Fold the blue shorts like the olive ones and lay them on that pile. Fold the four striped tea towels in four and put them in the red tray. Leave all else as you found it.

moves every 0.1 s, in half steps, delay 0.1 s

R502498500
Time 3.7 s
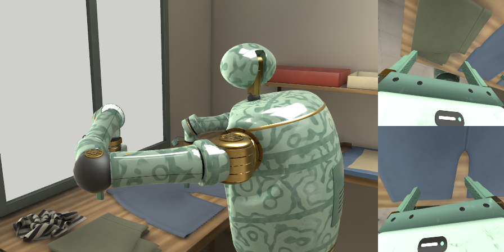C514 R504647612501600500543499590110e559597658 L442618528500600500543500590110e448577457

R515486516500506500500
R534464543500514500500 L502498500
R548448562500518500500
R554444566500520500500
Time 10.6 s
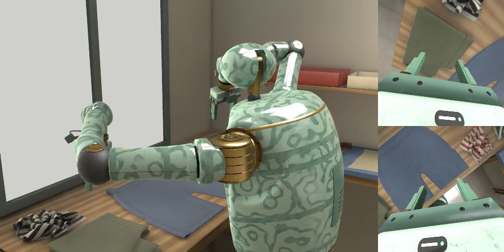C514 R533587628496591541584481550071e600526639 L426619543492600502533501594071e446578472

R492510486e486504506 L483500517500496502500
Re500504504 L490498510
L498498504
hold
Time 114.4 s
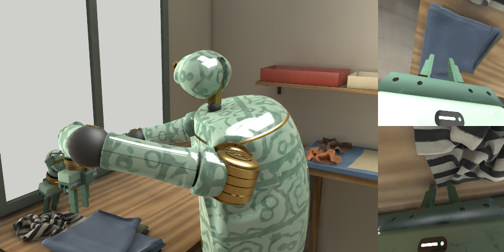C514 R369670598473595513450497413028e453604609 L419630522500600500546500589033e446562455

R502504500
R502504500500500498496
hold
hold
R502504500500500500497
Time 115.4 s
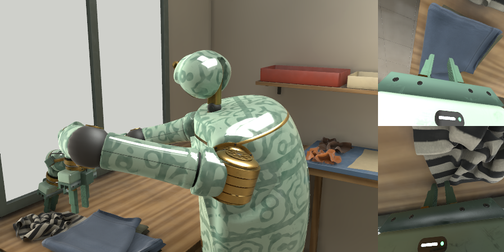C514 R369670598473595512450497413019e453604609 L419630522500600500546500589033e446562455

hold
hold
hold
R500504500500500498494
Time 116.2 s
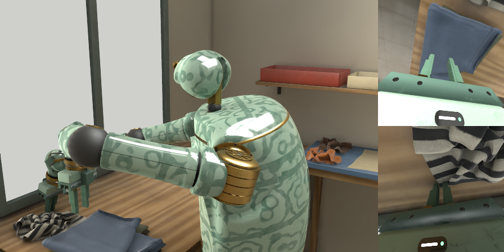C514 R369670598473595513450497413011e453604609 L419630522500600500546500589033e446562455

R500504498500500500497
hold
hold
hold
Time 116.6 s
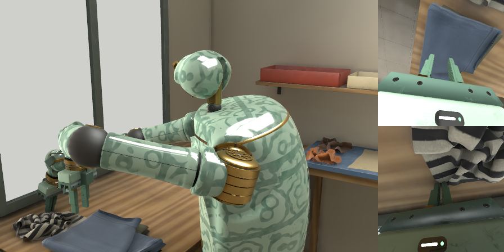C514 R369670598473595513450497413007e452604609 L419630522500600500546500589033e446562455

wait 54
R508488502500506500500
R514472506500512500500
R516458509500514500495
R516456509500514500500
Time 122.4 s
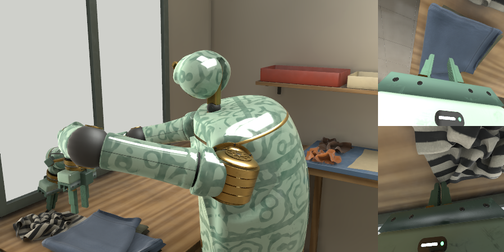C514 R370666599474595514445497416005e453603611 L419630522500600500546500589033e446562455

R516458507498514500500
R514462508498512500500
hold
R504492502
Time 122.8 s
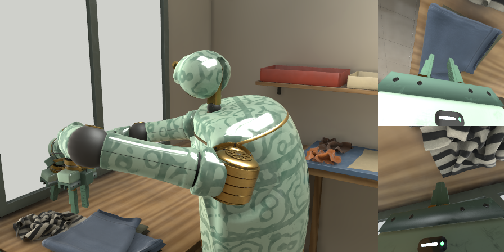C514 R373658601475595516438497421000e455600616 L419630522500600500546500589033e446562455

hold
hold
R494510496498492492512
R486520490495484484524
R482526487493482480500
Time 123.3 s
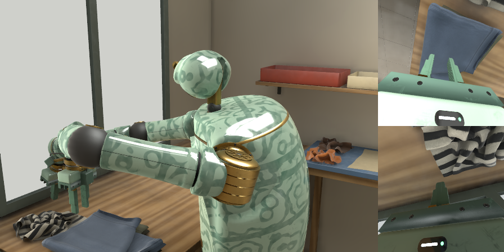C514 R373659601477596515440497420000e454599615 L419630522500600500546500589033e446562455

R484526487493482482500
R492532492496488488500
R498536496500496496512
R498526496
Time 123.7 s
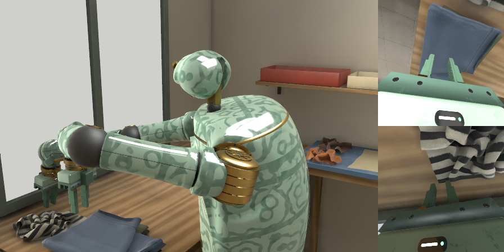C514 R370665598488599508449500414024e448600601 L419630522500600500546500589033e446562455

R496510490500500502512
R494500488
R494500488
R496506494
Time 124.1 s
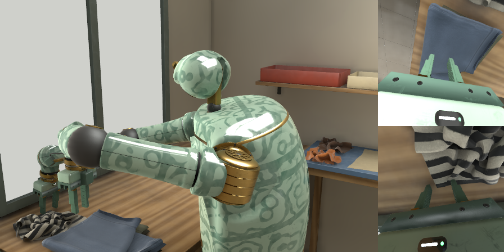C514 R369669596487599508450500414048e447601597 L419630522500600500546500589033e446562455

R498514498
hold
R502506500
hold
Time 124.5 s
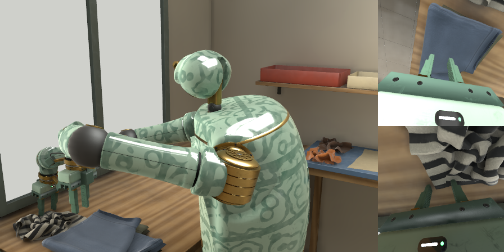C514 R368670596487599508450500414048e446601594 L419630522500600500546500589033e446562455

hold
R502506500502500500495
hold
hold
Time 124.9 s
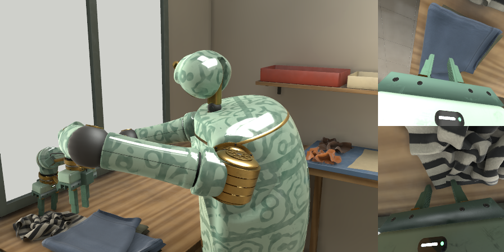C514 R368670595487599507449500414044e446601594 L419630522500600500546500589033e446562455

hold
R502506504502500498495
hold
R504506504502500498497
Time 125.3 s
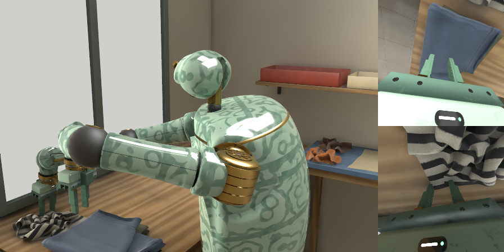C514 R368670595487599508450500414038e446601594 L419630521500600500546500589033e446562455

hold
hold
R504506504502500500497
hold
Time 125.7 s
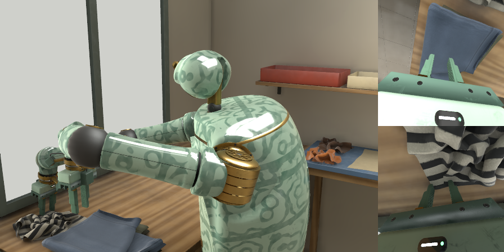C514 R368670595487599507450500414036e446601594 L419630521500600500546500589033e446562455

hold
hold
R504506504502500498494
hold
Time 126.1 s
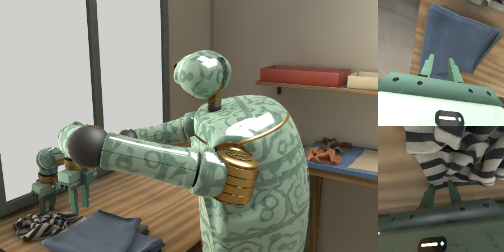C514 R368670595486599507450500414033e446601594 L419630521500600500546500589033e446562455

hold
hold
R504506504502500498494
hold
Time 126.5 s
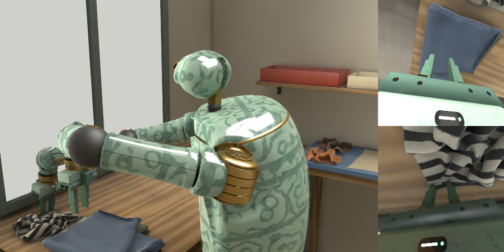C514 R368670595487599507450500414028e446601594 L419630522500600500546500589033e446562455

hold
hold
R504506506502500500494
hold
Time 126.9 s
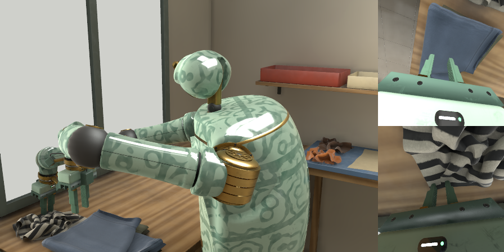C514 R368670595487599507450500414022e446601594 L419630522500600500546500589033e446562455

hold
hold
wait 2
R504506504490500506500
R504504506478498513500
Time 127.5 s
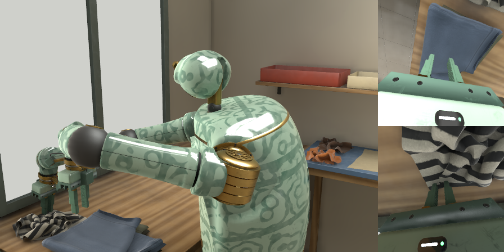C514 R368670595487599508450500414017e446601594 L419630521500600500546500589033e446562455

R506502508473496517500
R506500508473498517500
R511502516482498511500
R517504521
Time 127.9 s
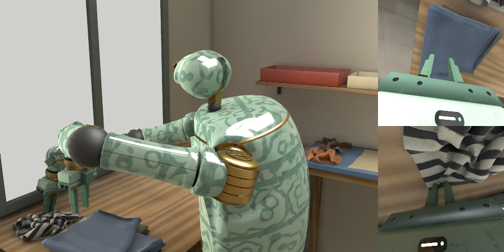C514 R369669596476597491452480415016e453605609 L419630522500600500546500589033e446562455

R521504525
R521504527
R521504529
R521504527
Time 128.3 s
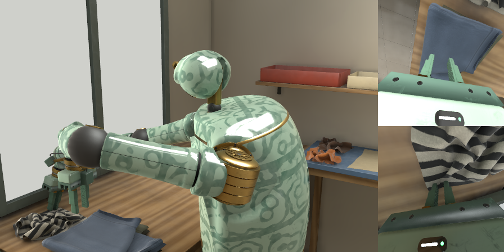C514 R372669600474596488453476415015e457606615 L419630522500600500546500589033e446562455

R519506525
R519504525500500498511
R515496518506502494500
R510486508514502488517
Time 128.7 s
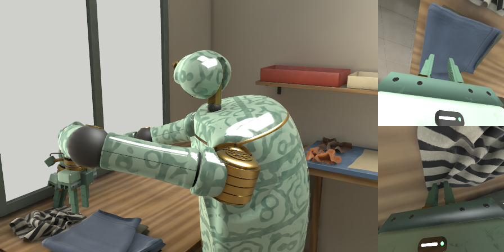C514 R375669605474596487453476415019e460606620 L419630521500600500546500589033e446562455

R504480498517500483500
R504474498517500483510
R506474498517502483500
R506476500516502485500
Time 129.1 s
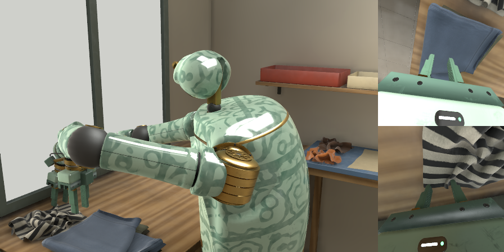C514 R376665606484599498451490414046e456603616 L419630522500600500546500589033e446562455

R504484498510502490500
R502494498504500496500
hold
hold
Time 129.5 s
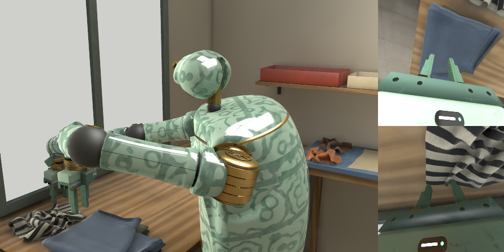C514 R377662606492600505449500414046e453600612 L419630522500600500546500589033e446562455

R500498500
hold
R502502502500506500497
R504506506500518502500
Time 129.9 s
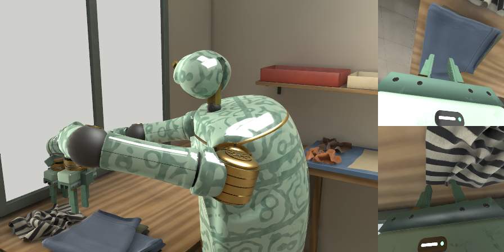C514 R377662606492600505449500414046e453600612 L419630522500600500546500589033e446562455

R506510510500528502496e504498508
R508512512502530502500
R506510512502530502496
R506510512500530502500
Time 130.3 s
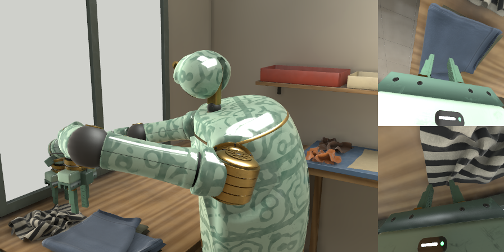C514 R378665608492599508434500425036e454600613 L419630522500600500546500589033e446562455

R504514510500524502500
R504518504
R502520500500502500500
R500520500
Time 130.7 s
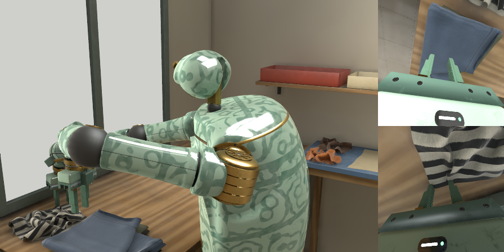C514 R379668609492599509424500435036e454602613 L419630522500600500546500589033e446562455

R500516500
R502508500
hold
hold
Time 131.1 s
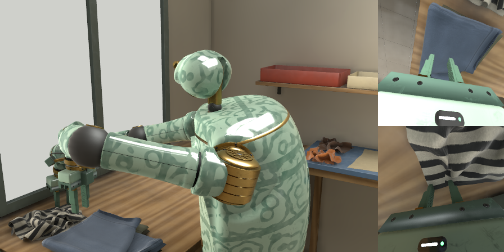C514 R379670609491599509424499435036e454603612 L419630522500600500546500589033e446562455

R502508500500500498495
hold
hold
hold
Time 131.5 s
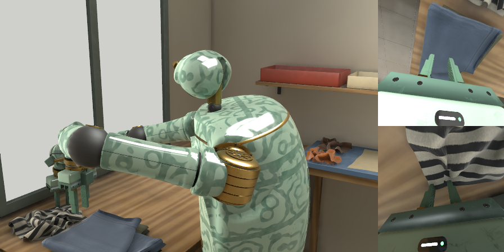C514 R379670609492599508424499435031e454603612 L419630521500600500546500589033e446562455

R504508502502500500496
hold
hold
hold
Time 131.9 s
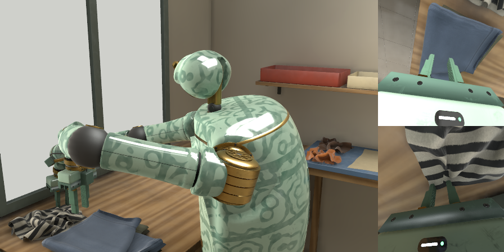C514 R378670609491599509424499435028e454603612 L419630521500600500546500589033e446562455

R504508502502500498494
hold
hold
hold
R504508504500498498495
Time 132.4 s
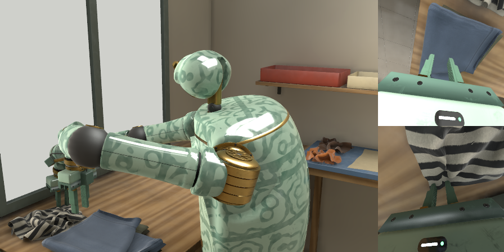C514 R378670609491599509424499435022e454603612 L419630521500600500546500589033e446562455

hold
R504508504502500498500
hold
R504508504502500498495
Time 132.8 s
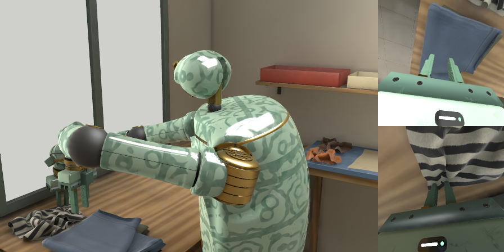C514 R378670609491599508424499435018e454603612 L419630521500600500546500589033e446562455

hold
hold
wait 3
R506506506492498508500
R508502508481496517500
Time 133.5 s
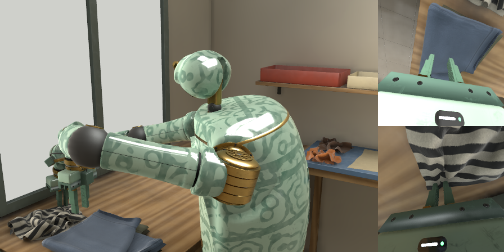C514 R378670609491599508424499435014e454603612 L419630521500600500546500589033e446562455

R510496508477496523500
R510494508477496523500
R512500510484496515500
R516506513
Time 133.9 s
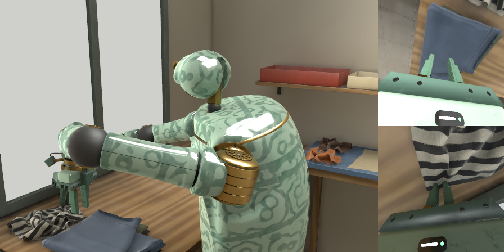C514 R380669610477597494427479435013e463605624 L419630522500600500546500589033e446562455

R523506517
R531506525
R535506529
R535506531
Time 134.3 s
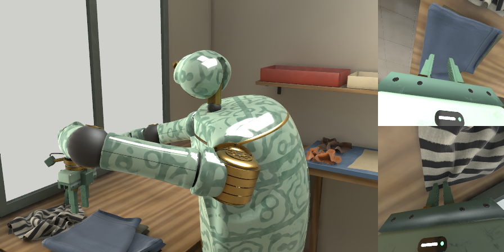C514 R384669613474596491429475435012e468605629 L419630521500600500546500589033e446562455

R535508529
R535508529
R537508529
R537508529
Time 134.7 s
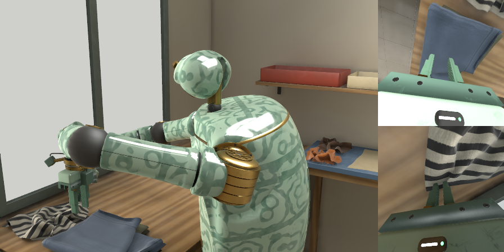C514 R390669619474596491429475435012e475604635 L419630521500600500546500589033e446562455

R535508529
R535508531
R535508531
R535506527502500498510
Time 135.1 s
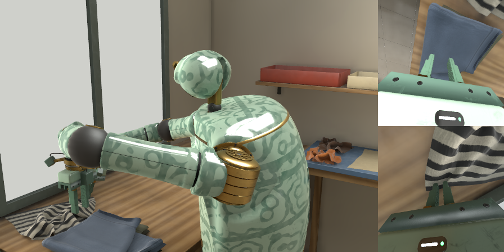C514 R397669625474596491429475435012e481602640 L419630521500600500546500589033e446562455

R525496517506502492500
R512486506511502484510
R502472498515502481500
R502466496515502483509e470482487
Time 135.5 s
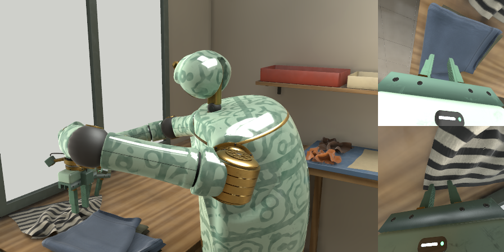C514 R402668628480598495427481435031e483600642 L419630522500600500546500589033e446562455

R504464498515502483500
R504466498515502483500
R502480498
R500492498504500496500
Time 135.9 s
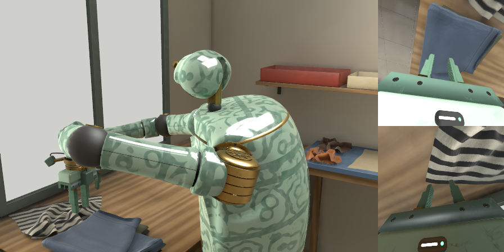C514 R402661628492599506424498435040e477597639 L419630522500600500546500589033e446562456

hold
hold
R502500500
hold
R504502500498506500500
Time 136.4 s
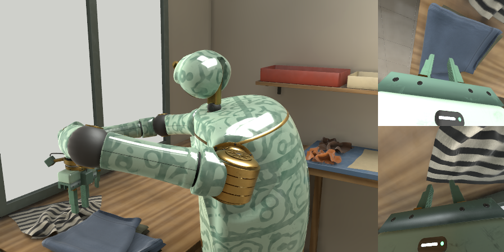C514 R402660627493599508424500435040e476597638 L419630522500600500546500589033e446562455

R506508502496518498500
R508514504494528496500
R508514504494530496500
R508514502494528496500
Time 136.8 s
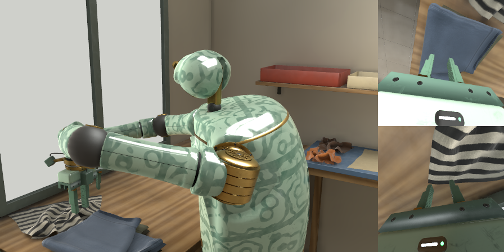C514 R403662628496600505416500446040e476597638 L419630522500600500546500589033e446562455

R508514502494528498500
R506514502494530498500
R508514504494530496500
R506516502494522496500
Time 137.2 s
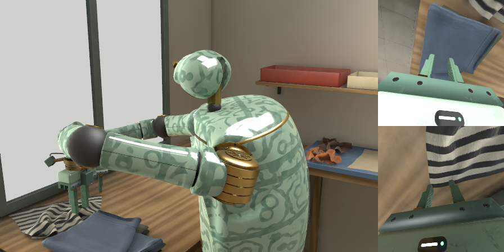C514 R405665629499600502406499465040e476598638 L419630522500600500546500589033e446562455

R504518500
R502522500500502500500
R500522500
R500518500
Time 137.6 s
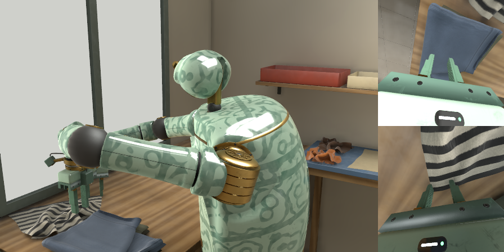C514 R405670629500600500404500472040e476600637 L419630522500600500546500589033e446562455

hold
hold
hold
hold
R502508500500500500494
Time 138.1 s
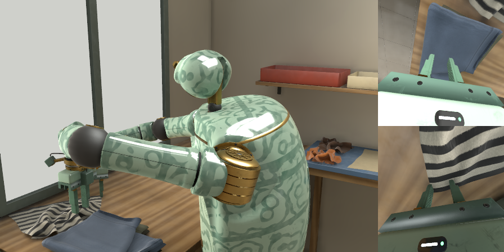C514 R405670629500600500404500472041e475600637 L419630521500600500546500589033e446562455

hold
hold
hold
R502508500500500500494
hold
